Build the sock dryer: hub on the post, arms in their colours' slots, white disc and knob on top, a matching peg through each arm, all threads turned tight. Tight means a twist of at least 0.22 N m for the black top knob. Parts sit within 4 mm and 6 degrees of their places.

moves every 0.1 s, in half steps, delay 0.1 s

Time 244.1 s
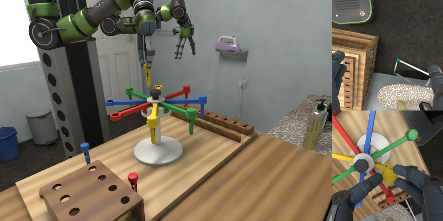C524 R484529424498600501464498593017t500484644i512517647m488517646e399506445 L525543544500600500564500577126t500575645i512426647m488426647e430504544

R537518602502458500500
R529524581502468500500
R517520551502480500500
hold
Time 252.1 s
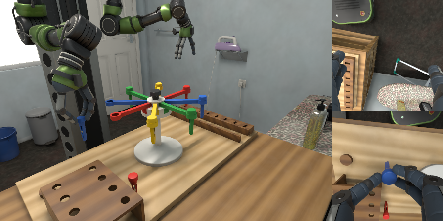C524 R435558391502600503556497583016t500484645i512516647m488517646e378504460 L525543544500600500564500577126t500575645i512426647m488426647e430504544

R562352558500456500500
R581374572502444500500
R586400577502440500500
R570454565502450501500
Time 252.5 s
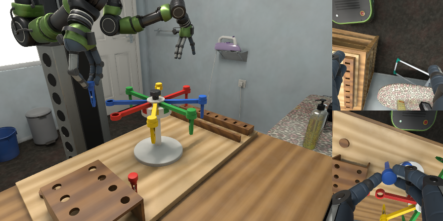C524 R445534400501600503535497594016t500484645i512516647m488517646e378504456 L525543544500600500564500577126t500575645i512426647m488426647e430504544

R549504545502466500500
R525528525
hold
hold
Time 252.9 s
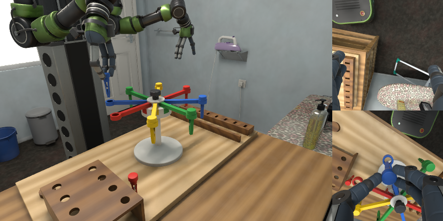C524 R453533407500600504517496598016t500484645i512516647m488517646e379505452 L525543544500600500564500577126t500575645i512426647m488426647e430504544

hold
hold
R498518500500500502500
R498538500501500506500
R498554500
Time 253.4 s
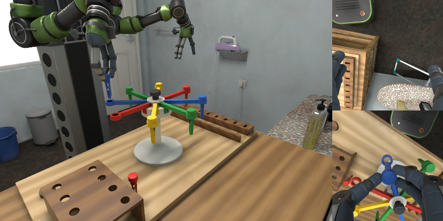C524 R453534407501600504516496599016t500484645i512516647m488517646e379505452 L525543544500600500564500577126t500575645i512426647m488426647e430504544

R498560500
R498562500
R496562501
R498554500
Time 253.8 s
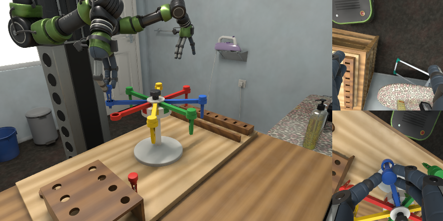C524 R453544407498600505517496599016t500484645i512516647m488517646e378505452 L525543544500600500564500577126t500575645i512426647m488426647e430504544

R498544500
R498528500
Rt500509497i500490496
hold
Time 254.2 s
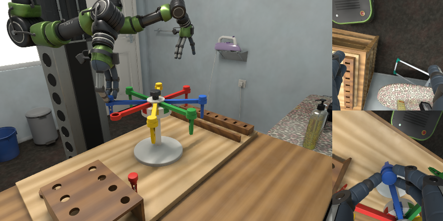C524 R453552407498600505517496599016t500484645i512516647m488517646e377504453 L525543544500600500564500577126t500575645i512426647m488426647e430504544

hold
hold
Rt500505499i500496499m500496499
R500498500t500501500i500500501m500500501
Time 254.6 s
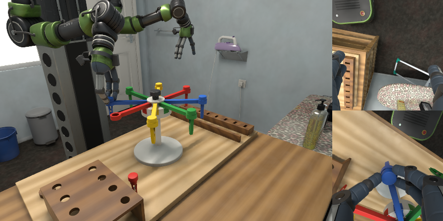C524 R453552407498600505517496599016t500483645i512515646m488517646e376504453 L525543544500600500564500577126t500575645i512426647m488426647e430504544

R500496500t500499500i500502500m500502500
Rt500497500i500503500m500503500
R498496500t500496499i500503499m500504499
R500492498500498500500t500494500i500506500m500506500
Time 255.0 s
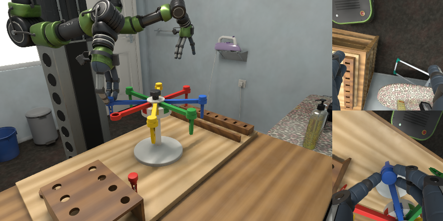C524 R453552407498600505517496599020t500481645i512518647m488519647e376504453 L525543544500600500564500577126t500575645i512426647m488426647e430504544

R503476489500496500500i500505500m500504500
R511460472500490500500
R526458440500482498500t500498500
R540468407500472498500
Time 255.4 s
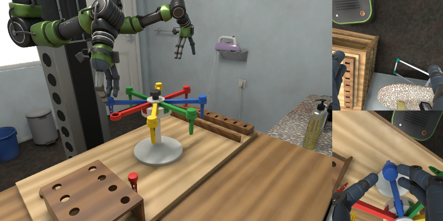C524 R453549405498600505514496599030t500476645i512523647m488523647e378505453 L525543544500600500564500577126t500575645i512426647m488426647e430504544

R552484379500462498500
R558492363500458498500
R562502354498456499500
R561510352497454497500
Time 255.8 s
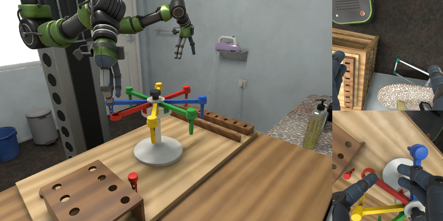C524 R461545389498600505496495600032t500475645i512524647m488524647e390506449 L525543544500600500564500577126t500575645i512426647m488426647e430504544

R557530359497456497500
R552552373497460497500
R542578396497468497500
R533598421497476497500
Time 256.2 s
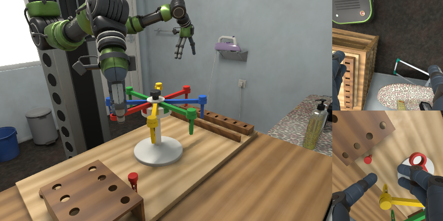C524 R471549366498600504472495596032t500475645i512524647m488524647e404506438 L525543544500600500564500577126t500575645i512426647m488426647e429504544

R521610447500484498500
R514616467500488498500
R508610483
R502598493
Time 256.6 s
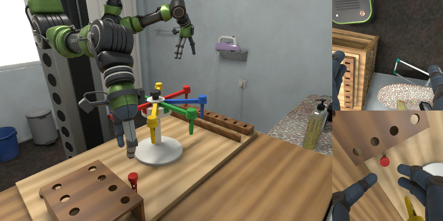C524 R476566354498600504461496592032t500475645i512524647m488524647e410504430 L525543544500600500564500577126t500575645i512426647m488426647e429504544

R500566498
hold
hold
hold
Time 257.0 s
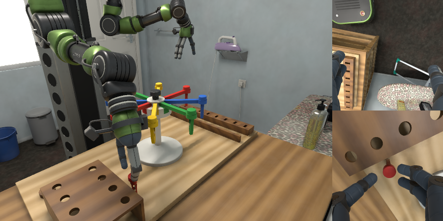C524 R476578353498600504460496591032t500475645i512524647m488524647e411503428 L525543544500600500564500577126t500575645i512426647m488426647e429504544

hold
hold
hold
R499518502
R499534504
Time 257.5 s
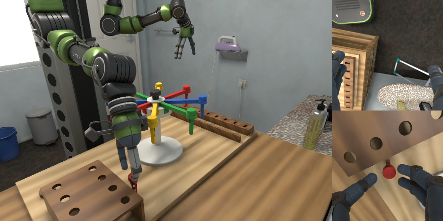C524 R476579353499600503460496592032t500475645i512524647m488524647e411503428 L525543544500600500564500577126t500575645i512426647m488426647e429504544

R499532504
hold
hold
R498500500
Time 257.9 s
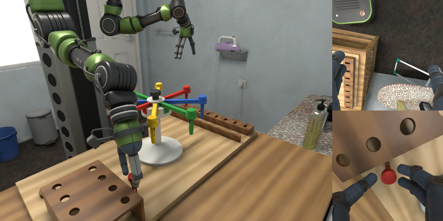C524 R476584353498600504460496592032t500475645i512524647m488524647e412503427 L525543544500600500564500577126t500575645i512426647m488426647e429504544

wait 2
Rt500508500i500491500m500492500
Rt500502500i500498500m500499500
Rt500505499i500496499m500496499
Rt500505500i500494500m500495500
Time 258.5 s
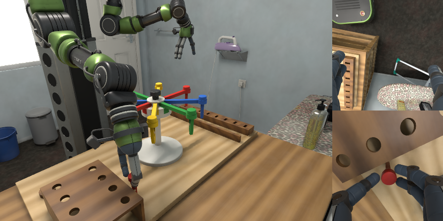C524 R476584353499600504460496592024t500479645i512520647m488520647e412503427 L525543544500600500564500577126t500575645i512426647m488426647e429504544

Rt500504500i500495500m500496500
Rt500501500i500495500m500499500
Rt500502499i500499499m500498499
Rt500506497i500496498m500495498
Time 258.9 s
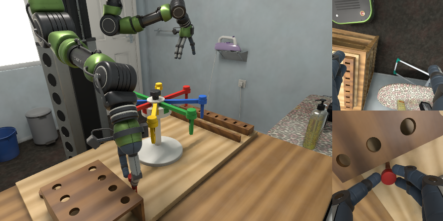C524 R476584353499600504460496592019t500481645i512515647m488518647e412503427 L525543544500600500564500577126t500575645i512426647m488426647e429504544

Rt500508497m500494498
Rt500507498
R500478500
R499440502
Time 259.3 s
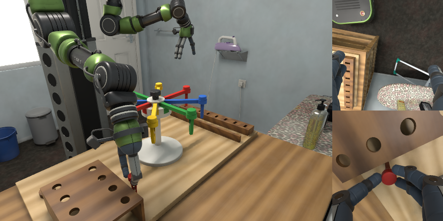C524 R476584353499600504460496592017t500483644i512515646m488518646e412503427 L525543544500600500564500577126t500575645i512426647m488426647e429504544

R497396505i500496498
R495358512
R489334521500498500500
R484324533t500507498i500495499m500493498
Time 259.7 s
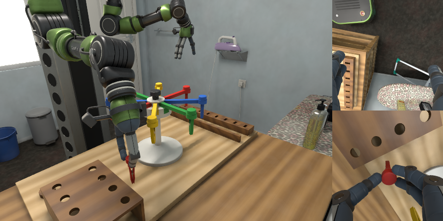C524 R476567354499600503460497592017t500483645i512515646m488518646e410504430 L525543544500600500564500577126t500575645i512426647m488426647e429504544

R473332556500496500500t500508497i500494498m500492497
R461346582t500509497i500493498
R451368606502494501500m500491497
R444388620502494501500
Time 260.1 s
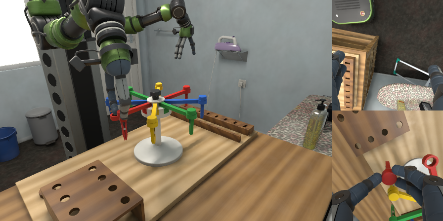C524 R472541363499600502458498591016t500483645i512515646m488518646e405505435 L525543544500600500564500577126t500575645i512426647m488426647e429504544

R448430610502494501500
R460486585
R474522552502496501500
R486528524
